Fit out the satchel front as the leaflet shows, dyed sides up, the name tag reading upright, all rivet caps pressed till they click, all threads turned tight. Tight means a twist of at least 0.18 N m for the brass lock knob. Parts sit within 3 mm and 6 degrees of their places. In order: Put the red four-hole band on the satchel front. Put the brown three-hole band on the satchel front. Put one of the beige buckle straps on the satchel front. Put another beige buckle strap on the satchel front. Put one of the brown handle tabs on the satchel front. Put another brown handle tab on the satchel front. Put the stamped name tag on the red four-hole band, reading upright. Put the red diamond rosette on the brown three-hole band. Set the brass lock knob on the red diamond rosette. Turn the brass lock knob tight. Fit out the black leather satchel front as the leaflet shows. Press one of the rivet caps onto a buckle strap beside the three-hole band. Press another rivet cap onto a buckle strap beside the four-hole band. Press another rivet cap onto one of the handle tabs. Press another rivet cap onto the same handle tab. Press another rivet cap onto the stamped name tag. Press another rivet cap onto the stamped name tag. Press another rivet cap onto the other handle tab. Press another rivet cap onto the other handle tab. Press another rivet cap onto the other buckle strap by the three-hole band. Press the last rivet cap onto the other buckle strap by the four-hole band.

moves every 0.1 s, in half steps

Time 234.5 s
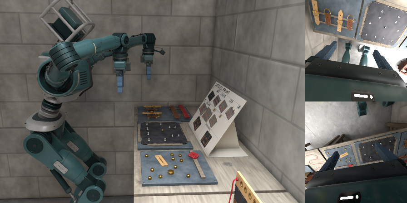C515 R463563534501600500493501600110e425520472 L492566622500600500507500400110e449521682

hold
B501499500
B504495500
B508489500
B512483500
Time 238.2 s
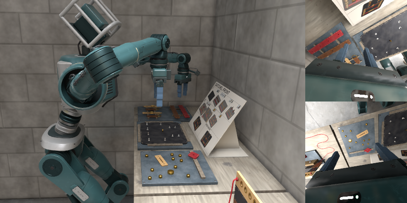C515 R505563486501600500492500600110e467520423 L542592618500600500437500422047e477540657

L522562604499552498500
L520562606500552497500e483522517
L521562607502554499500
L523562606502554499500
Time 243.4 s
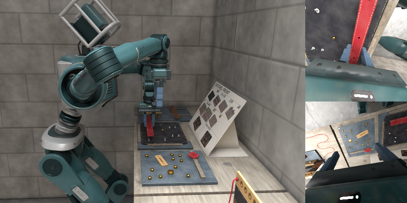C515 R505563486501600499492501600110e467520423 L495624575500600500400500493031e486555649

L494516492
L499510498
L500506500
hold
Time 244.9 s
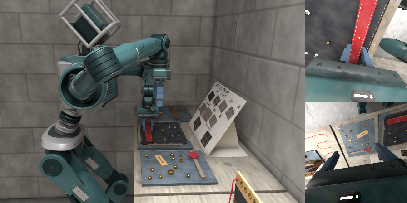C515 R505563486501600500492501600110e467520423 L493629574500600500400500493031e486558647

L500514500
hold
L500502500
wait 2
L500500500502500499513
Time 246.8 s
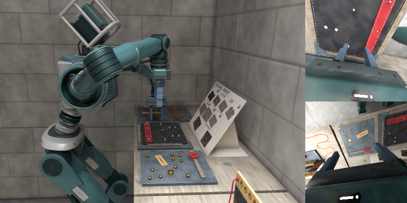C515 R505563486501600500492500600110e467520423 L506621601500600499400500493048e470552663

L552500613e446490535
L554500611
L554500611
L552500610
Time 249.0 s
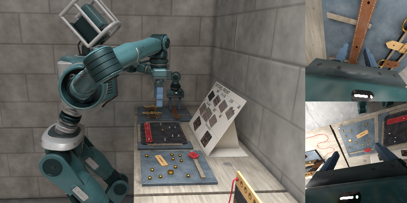C515 R505563486501600500492501600110e467520423 L535626663500600500400500493048e463553668

L498524501500502500500
L500516500
L500506500
hold
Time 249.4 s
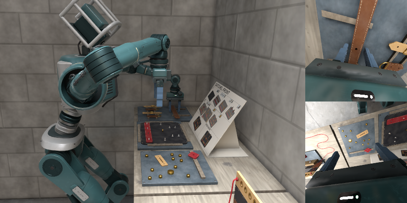C515 R505563486501600500492501600110e467520423 L535630663500600500400500494048e463555668

hold
L500498500500500500473
hold
hold
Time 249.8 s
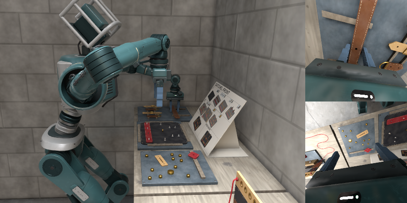C515 R505563486501600500492501600110e467520423 L535630663500600500400500494033e463555668

hold
hold
hold
L499488498
L500468497
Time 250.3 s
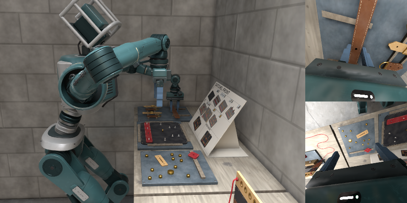C515 R505563486501600500492501600110e467520423 L535629663500600500400500494031e463554668

L494456475
L484460438
L476474402e493484505
L472488383e506488498
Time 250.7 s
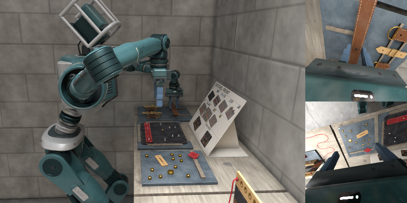C515 R505563486501600499492501600110e467520423 L532621651500600500400500494031e461551669

L470496377e514494492
L469500375e525498487
L469500375
L469502375
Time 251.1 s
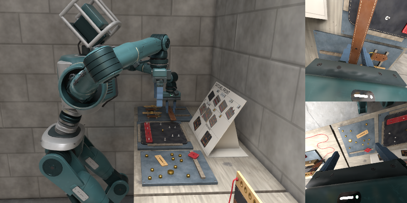C515 R505563486501600499492501600110e467520423 L526621625500600500400500494031e465550667

L469500375
L469500375e557498460
L469500375
L470500377
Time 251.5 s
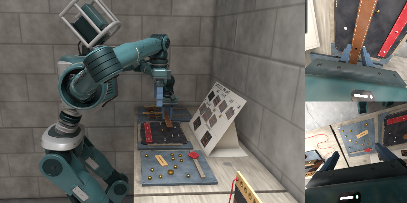C515 R505563486501600499492501600110e467520423 L519621598500600500400500494031e477550658

L472502383
L475508398500498500500
L481514428
L491518462e521508471
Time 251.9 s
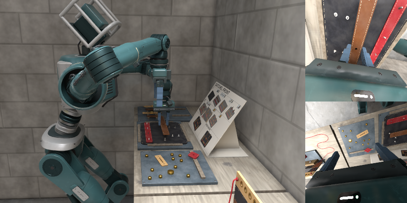C515 R505563486501600500492501600110e467520423 L514622577500600501400500493031e488553646

L498518490498500501500e508502487
L500512497
L500506500
hold
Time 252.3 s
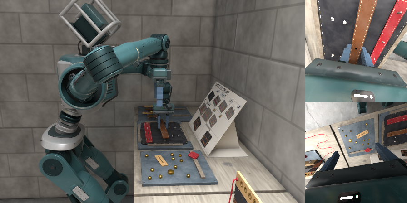C515 R505563486501600500492501600110e467520423 L513625575500600500400500493031e489553644

hold
hold
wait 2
L501504502500502500500
L501510502
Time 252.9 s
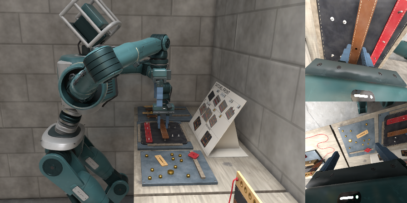C515 R505563486501600500492501600110e467520423 L513626575500600500400500494031e489553645

L500512500
L500510500
L500512500
L500516500
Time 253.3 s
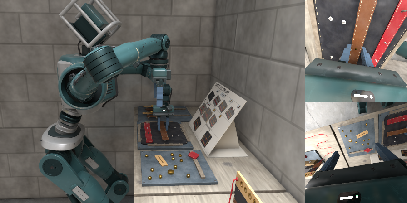C515 R505563486501600500492501600110e467520423 L513628575500600500400499494031e489555644

L500516500
L500514500
L500508500
hold
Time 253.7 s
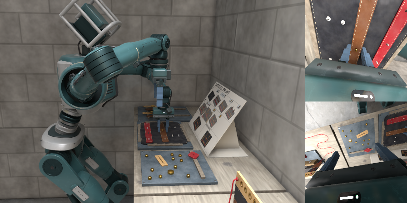C515 R505563486501600500492501600110e467520423 L513631575500600500400500494031e489556644

hold
L500502500500500500513
hold
hold
L500500500
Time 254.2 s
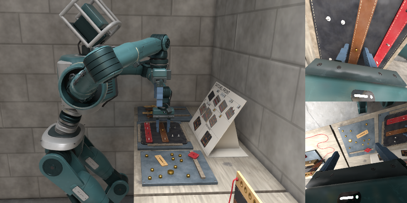C515 R505563486501600500492501600110e467520423 L513631575500600500400500494044e489556644

hold
hold
L500482500
L499462506500504500500
L493450529500518500500
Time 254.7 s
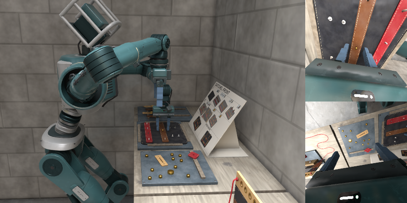C515 R505563486501600500492501600110e467520423 L513627576500600500400500495044e488555645

L488456560500536500504
L481472589500554500500
L477490606500564500500
L475500615501570502500e413490575
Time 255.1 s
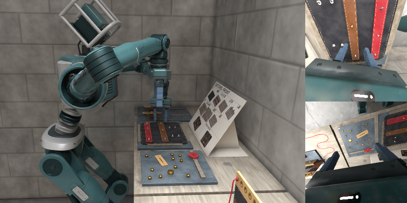C515 R505563486501600500492500600110e467520423 L510621593500600499405500530048e476551659

L477502616501572502500e409492569
L477502614500570500500e405496559
L478502615502570499500e402500552
L477500616502570499500e402502542
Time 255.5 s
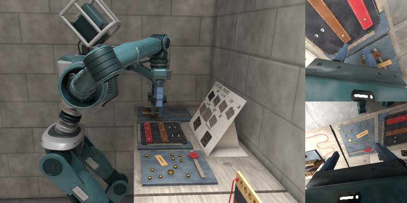C515 R505563486501600500492500600110e467520423 L505621618500600500432500573048e455550672

L475500615500570500500e404504533
L477500614500570500500e410504524
L478502611502570499500e419504517
L481502591503558500500
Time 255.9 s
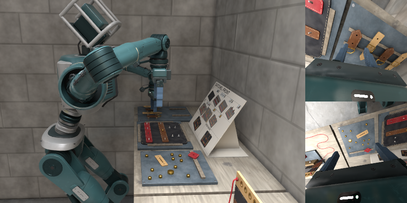C515 R505563486501600500492500600110e467520423 L500621642500600500476500597048e436550677

L485506569501544502500
L493510539500526500500
L497514517
L499512506
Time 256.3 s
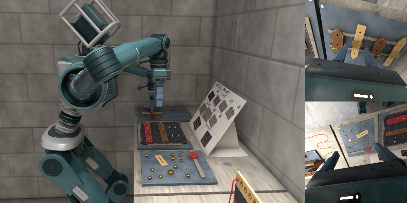C515 R505563486501600500492500600110e467520423 L498623652500600500498500600048e430551678

L501508502
L502504499500502500500
hold
hold
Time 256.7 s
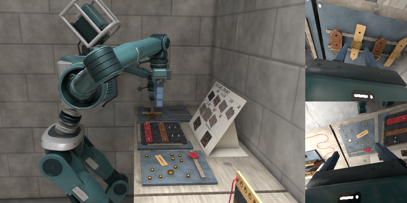C515 R505563486501600500492501600110e467520423 L498624652500600500498500600048e430551678

hold
hold
L496512501
L494524502
L495528503
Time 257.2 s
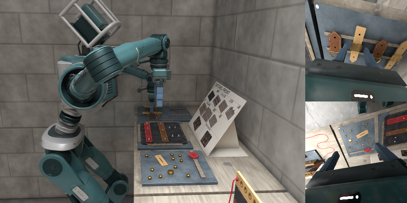C515 R505563486501600500492501600110e467520423 L497627652500600500498500600048e430551678

L500522500
L500512500
L500504500
hold
hold
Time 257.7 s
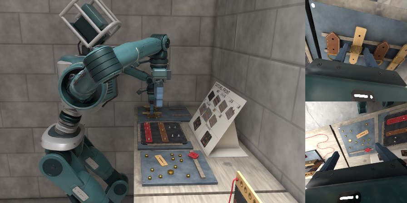C515 R505563486501600500492501600110e467520423 L497630652500600500498500600048e430552678

L500500500500500500473
hold
hold
hold
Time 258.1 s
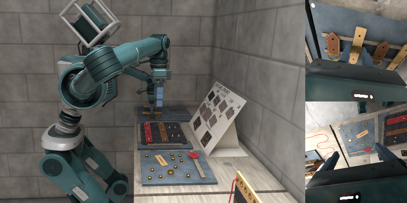C515 R505563486501600500492501600110e467520423 L497630652500600500498500600031e430552678

hold
hold
L500496500
L502478499500498500500
L501460492500492500500
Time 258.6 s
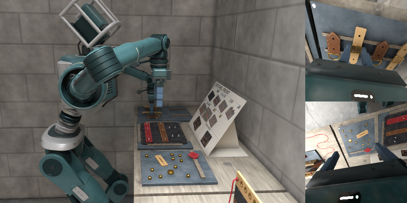C515 R505563486501600500492501600110e467520423 L497628652500600500498500600031e430552678

L502456464500470500500
L504466436501444502500
L508482417501428502500
L509494411500422500500e557494494
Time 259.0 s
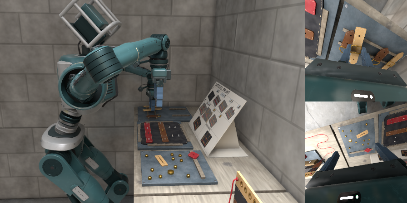C515 R505563486501600500492501600110e467520423 L498621640499600501463499593031e435551677

L507500409500420500500e565494491
L507500409500420500500e570496485
L506502408498418501500e573498478
L506500408497418500500e572496474
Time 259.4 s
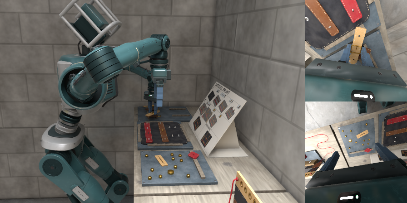C515 R505563486501600499492501600110e467520423 L500621621499600501418499557031e450550674

L506500408499420498500
L507500409500420500500
L507500409500418500500
L507500409498418501500
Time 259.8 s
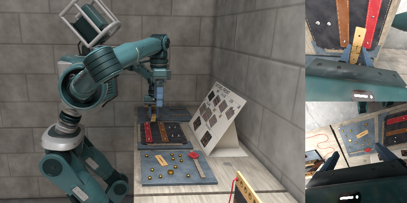C515 R505563486501600499492501600110e467520423 L501621601500600501400500502031e467550666

L509500408500418500500e579502442
L509500408500418500500
L507500409499420498500
L505500409499420498500
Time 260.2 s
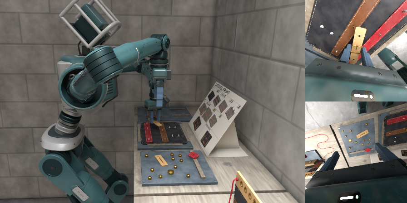C515 R505563486501600499492501600110e467520423 L503621582499600501416500446031e483552653

L506500408499418498500
L509500408498418501500e553510422
L507500409498418501500e546510419
L507500412499420498500e540508421
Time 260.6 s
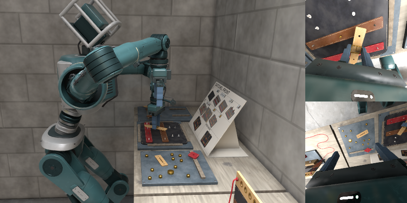C515 R505563486501600499492501600110e467520423 L504621562499600501462500408031e494554636

L506506418499428498500
L507514429500438500500
L503518456500460500500
L502522482499482498500
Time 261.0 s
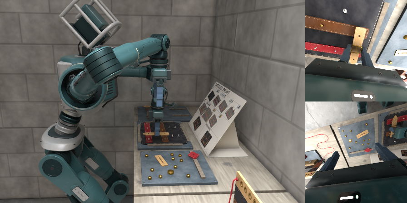C515 R505563486501600500492501600110e467520423 L505623548499600501502501400031e499558622

L500516497
L500508500
L500504500
hold
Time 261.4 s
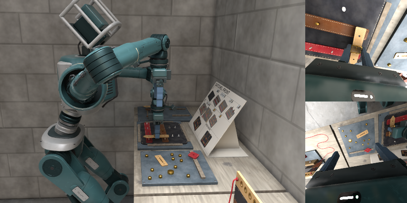C515 R505563486501600500492501600110e467520423 L505626547500600500507500400031e499559621

hold
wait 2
L503502500500502500500
L504506499500504500500
L503510500
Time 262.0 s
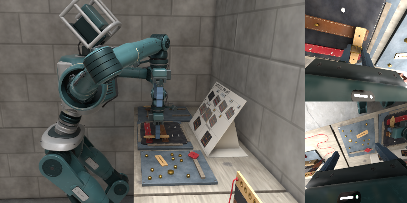C515 R505563486501600500492501600110e467520423 L506627547500600500505500400031e499559621

L500512500
L500514500
L500516500
hold
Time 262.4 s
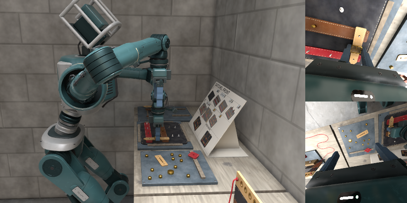C515 R505563486501600500492501600110e467520423 L506629547500600500505500400031e499561621

hold
hold
L500500500500500500513
hold
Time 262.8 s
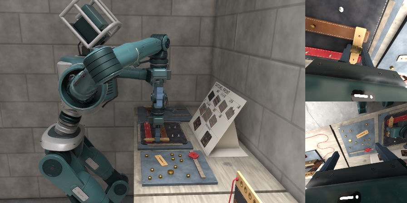C515 R505563486501600500492501600110e467520423 L506630547500600500505500400036e499561621

hold
hold
hold
hold
L500480500
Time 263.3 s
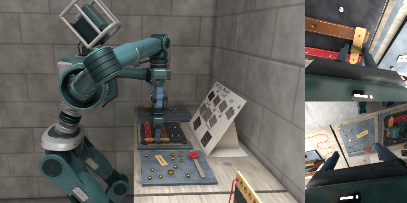C515 R505563486501600500492501600110e467520423 L506630547500600500505500400044e499561621

L499460508
L498454543
L496464581500500500504e473472580
L495480608e456476604
